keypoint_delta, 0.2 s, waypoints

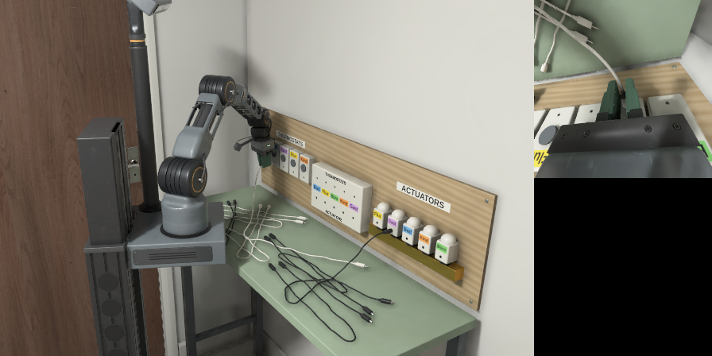R -10 679 1988, 12 99 7, -52 0 85, 12. Base. Camera 837, 0 35 94, 100 0 0

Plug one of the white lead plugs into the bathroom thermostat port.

R508499504502498516514497496 B500500500
